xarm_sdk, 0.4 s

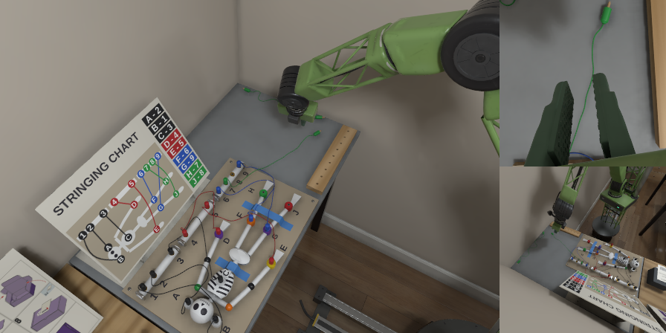R 943 56 137, 19 -36 -91, -89 -46 0, 21. Base. Camera 400 695 979, 47 -38 -80, -62 -78 0
arm.set_servo_cartesian([943.2, 55.5, 137.1, -180.0, -24.1, -62.5])
arm.set_gripper_position(175)
base.move(0.0, 0.0, 0.0)

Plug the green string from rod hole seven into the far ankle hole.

arm.set_servo_cartesian([944.3, -21.1, 80.2, -180.0, -31.8, -80.9])
base.move(0.0, 0.1, 0.0)
